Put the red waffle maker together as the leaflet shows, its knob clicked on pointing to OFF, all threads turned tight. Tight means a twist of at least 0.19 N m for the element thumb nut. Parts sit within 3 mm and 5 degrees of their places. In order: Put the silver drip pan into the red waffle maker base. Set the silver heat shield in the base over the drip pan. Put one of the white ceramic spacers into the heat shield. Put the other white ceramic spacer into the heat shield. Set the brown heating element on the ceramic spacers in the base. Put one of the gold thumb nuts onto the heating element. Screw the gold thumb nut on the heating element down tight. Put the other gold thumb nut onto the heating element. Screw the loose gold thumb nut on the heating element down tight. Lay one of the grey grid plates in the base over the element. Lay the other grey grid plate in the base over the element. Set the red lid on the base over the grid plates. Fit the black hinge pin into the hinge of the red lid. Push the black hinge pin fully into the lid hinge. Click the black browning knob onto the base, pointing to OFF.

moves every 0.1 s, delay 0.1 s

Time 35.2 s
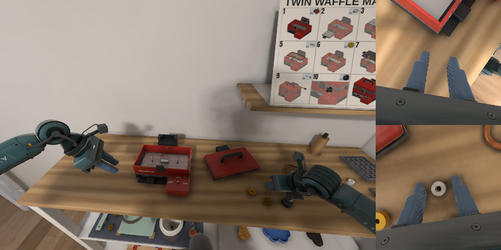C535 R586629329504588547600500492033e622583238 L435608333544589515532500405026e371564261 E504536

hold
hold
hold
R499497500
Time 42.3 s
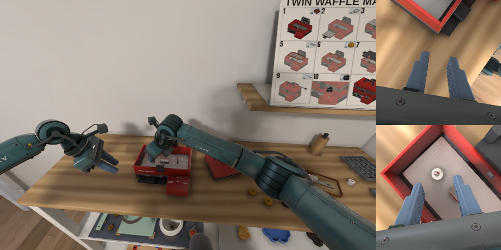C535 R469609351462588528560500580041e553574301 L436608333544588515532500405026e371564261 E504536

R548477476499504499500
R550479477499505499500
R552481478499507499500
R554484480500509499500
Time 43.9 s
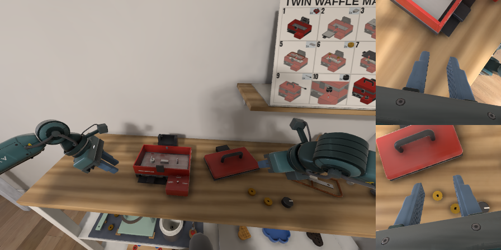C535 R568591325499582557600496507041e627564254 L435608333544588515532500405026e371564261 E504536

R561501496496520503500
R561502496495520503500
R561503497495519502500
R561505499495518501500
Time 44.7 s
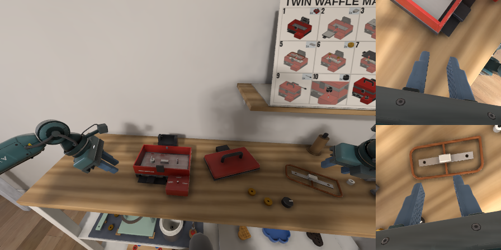C535 R622595324520589542590501456041e634544230 L435608333544589515532500405026e371564261 E504536

R556518510499509499500
R554521512500506499500
R552524514501504499500
R551526515501504499500
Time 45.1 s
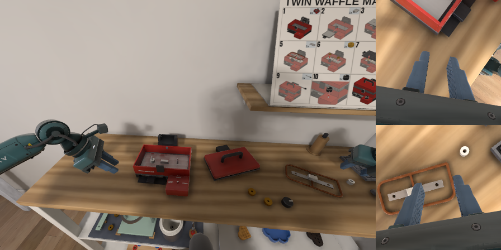C535 R646603328525589538583500445041e634547232 L435608333544589515532500405026e371564261 E504536

R545527515501503499500e496520518
R530527512e496516516
R515524508
R504514504
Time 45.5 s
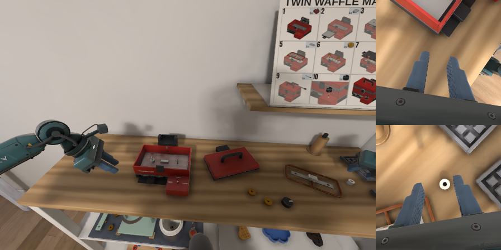C535 R663615333527589538581500442041e633555239 L435608333544589515532500405026e371564261 E504536

R500504502
hold
hold
R500511497
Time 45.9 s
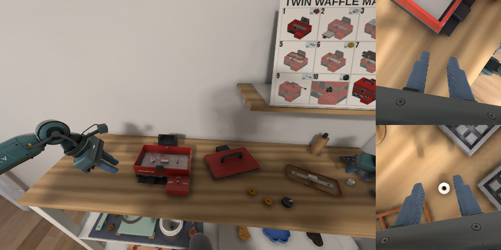C535 R664618333527588538582500442041e632557240 L435608333544589515532500405026e371564261 E504536

R500522494
R501525496
R502521500
R501512501
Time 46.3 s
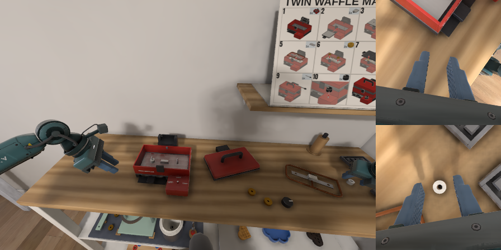C535 R664626332527588538582500442041e632558240 L435608333544589515532500405026e371564261 E504536

hold
R500500500
hold
R500500500501501500460
hold
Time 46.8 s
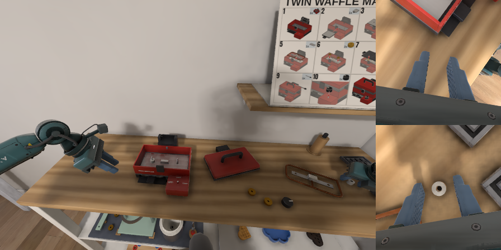C535 R664628332527588538581500442041e631560241 L435608333544589515532500405026e371564261 E504536

R500500500500500500500
hold
hold
hold
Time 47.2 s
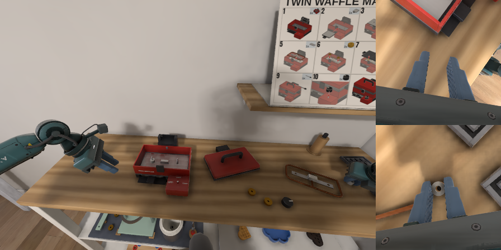C535 R664628332527588538581500442017e631560241 L435608333544589515532500405026e371564261 E504536

R499498500
R495486499500499500500
R486476498500498500500
R466479497499496500500
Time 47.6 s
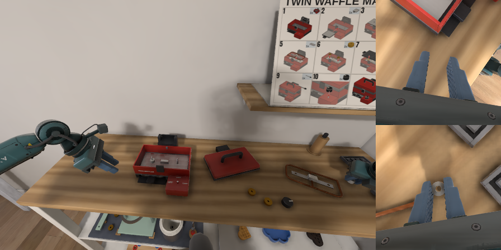C535 R663624332527588539582500442017e632559240 L435608333544589515532500405026e371564261 E504536

R448487495498494501500
R440492494498493501500
R438494494499492501500
R437495494499492501500
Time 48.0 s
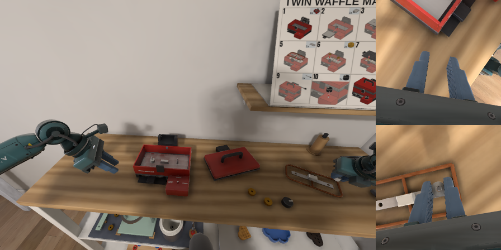C535 R640618330523589539587499450017e633553236 L435608333544589515532500405026e371564261 E504536

R438494494499492501500
R438493494499492501500
R438493495499492501500
R439493495499493501500
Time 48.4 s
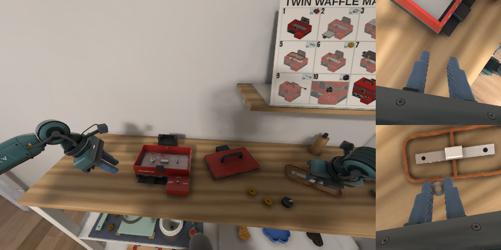C535 R613615328518590541592499461017e633555237 L435608333544589515532500405026e371564261 E504536

R439493495500493501500e493517520
R438494494500492500500
R438494494500492500500
R439494494500492500500
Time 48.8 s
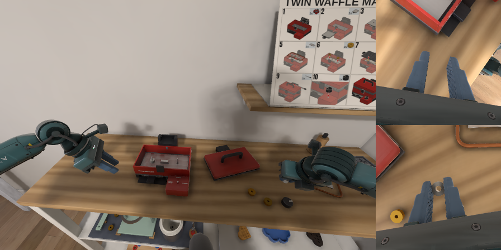C535 R585613326513590542596500472017e630563246 L435608333544589515532500405026e371564261 E504536

R439493495500492501500
R439493495500492501500
R439493495500492500500e468521542
R439493495500492500500
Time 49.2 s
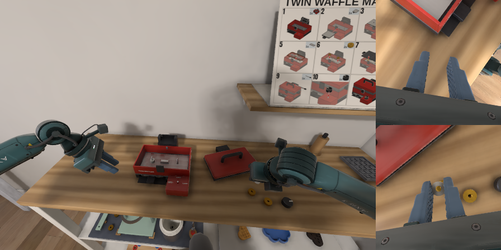C535 R558610324507590543599500483017e620575261 L435608333544589515532500405026e371564261 E504536

R439493497500492500500e460510543
R439495502500492501500e459494546
R440496509500492501500e459481547
R441497516501492500500e457482542
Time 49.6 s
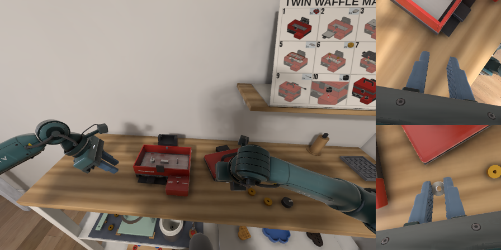C535 R531607324502590544600500495017e603579281 L435608333544589515532500405026e371564261 E504536

R443497523501492500500e454489533
R447498530501493501500
R450499535501493501500
R454501540501493501500
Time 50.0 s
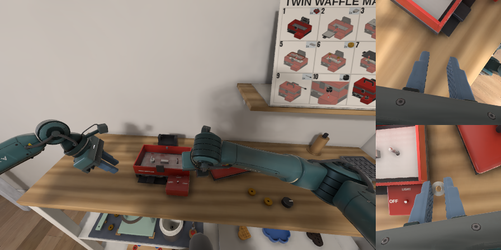C535 R507606335497589545600500506017e583573296 L435608333544589515532500405026e371564261 E504536

R459502542502493501500
R470509534502495501500
R482514522501497500500
R493511510
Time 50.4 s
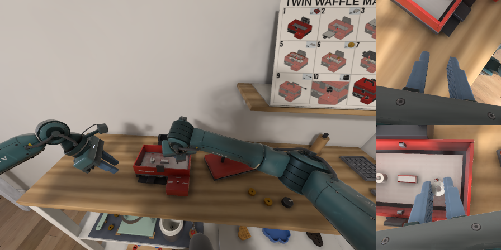C535 R491609351494589546599500515017e566570302 L435608333544589515532500405026e371564261 E504536

R499504503
R501501501500500501500
hold
hold
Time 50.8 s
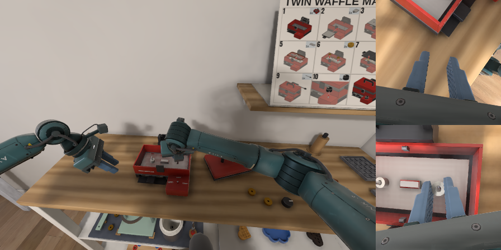C535 R490611352493588546599500516017e564571302 L435608333544589515532500405026e371564261 E504536

R501502501
R501505501
R501506501
R500506501
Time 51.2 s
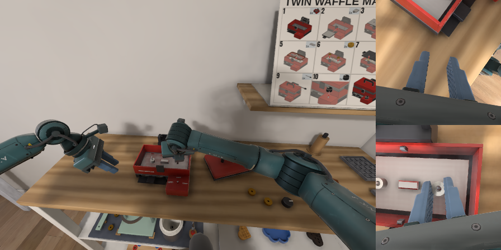C535 R490612353493588546599500516017e564571301 L435608333544589515532500405026e371564261 E504536

R500506500
R500505499
R500506500
R500506500
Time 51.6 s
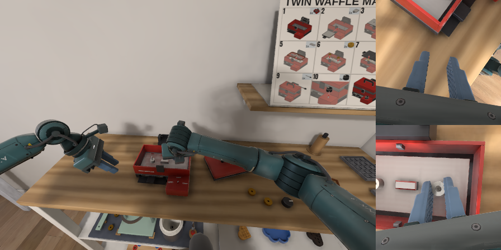C535 R490614353493588546599500516017e564572301 L435608333544589515532500405026e371564261 E504536

R500506500
R500505500
R500505500
R500505500
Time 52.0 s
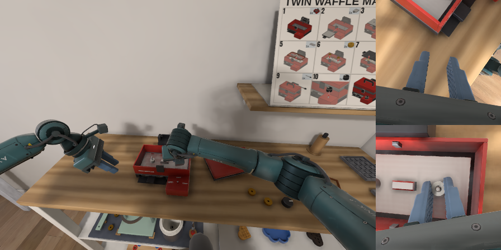C535 R490617353493588546599500516017e564574301 L435608333544589515532500405026e371564261 E504536

R500506500
R500506500
R500506500
R500505500
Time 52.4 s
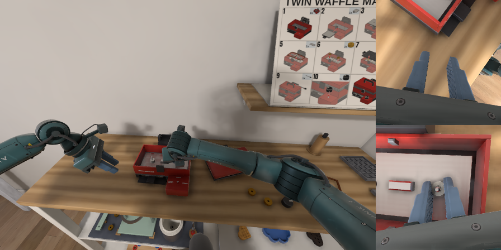C535 R490619353493588546599500516017e564575300 L435608333544589515532500405026e371564261 E504536

R500505500
R500505500
hold
R500500500
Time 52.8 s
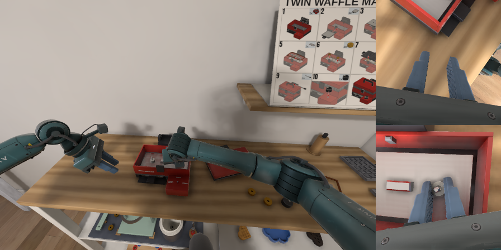C535 R490620353493588547599500516017e564575300 L435608334544589515532500405026e371564262 E504536

hold
hold
hold
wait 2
R500500500500500500533
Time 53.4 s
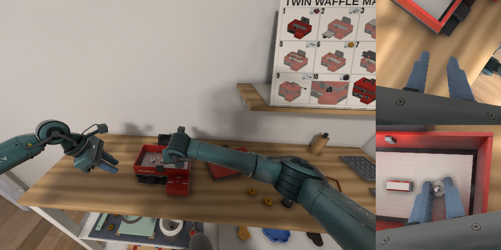C535 R490620353493588546599500516017e564575300 L435608333544589515532500405026e371564261 E504536

hold
hold
hold
hold
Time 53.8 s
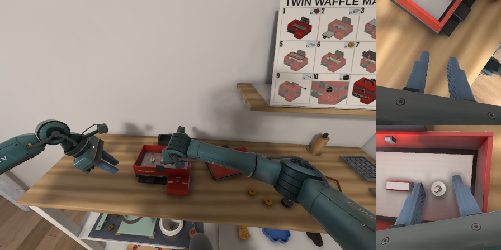C535 R490620353493588546599500516044e564575300 L435608333544589515532500405026e371564261 E504536

hold
R500494499
R500480497501501500500
R501469497501505500500
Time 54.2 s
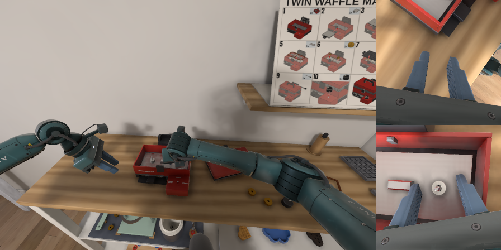C535 R490618352493588546599500515050e564575300 L435608333544589515532500405026e371564261 E504536

R501467499501516500500
R510470498502523501500
R533478494502522501500e518486503
R554487490501518501500e541488499
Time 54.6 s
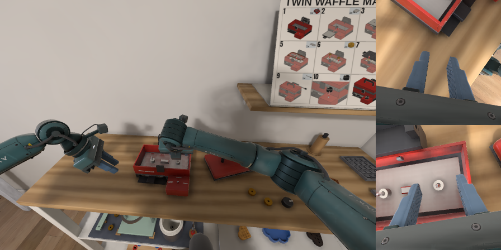C535 R494605351504587549600501491050e562570302 L436608333544588515532500405026e372564261 E504536

R562495488500512501500
R563499487499508501500
R562500487498506500500
R562501487499505500500
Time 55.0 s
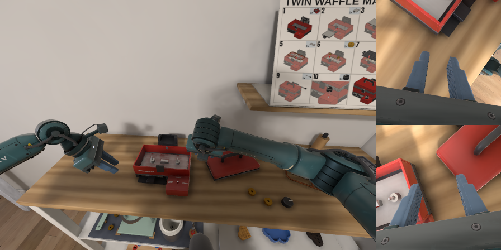C535 R524602345511587548596503473050e588568296 L435608333544588515532500405026e371564261 E504536

R562502486499505500500
R561501487499506500500
R561500487499506500500
R561500487498505500500
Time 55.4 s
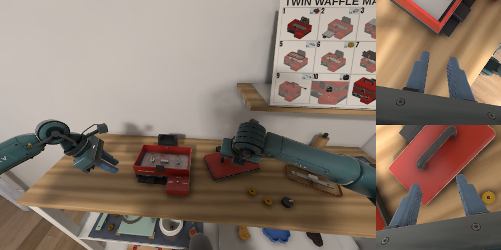C535 R547602339514587547594503466050e604567286 L435608333544588515532500405026e371564261 E504536

R561500488499505500500
R561502490499505500500
R561503492499505500500
R561504495499505500500
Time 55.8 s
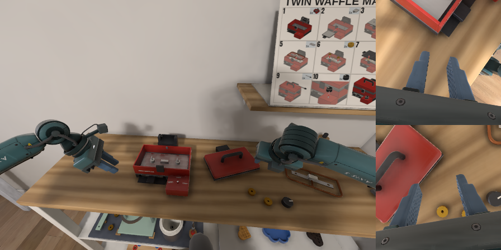C535 R574602334517588544591503459050e622562267 L435608333544588515532500405026e371564261 E504536

R561506497500504499500
R561508500500503499500
R561510503499503499500
R560512507
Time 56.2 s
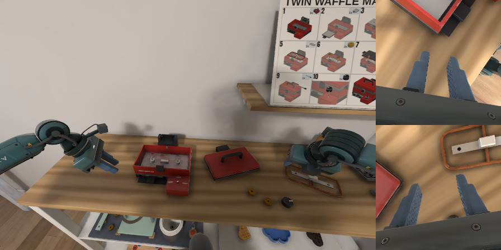C535 R601605333520588542589502454050e631555249 L435608333544589515532500405026e371564261 E504536

R559514510500502499500
R551518510500502498500
R534522508
R517521506
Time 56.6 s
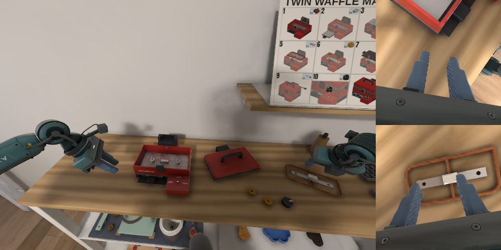C535 R625612336523588541587500451050e632553242 L435608333544589515532500405026e371564261 E504536

R506512503
hold
hold
hold
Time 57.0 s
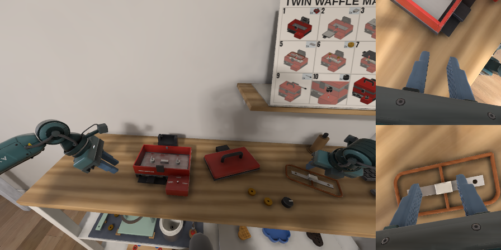C535 R628616337523588541587500451050e632555243 L435608333544589515532500405026e371564261 E504536

R500511498
R501522496500501500500
R501525497
R501521500
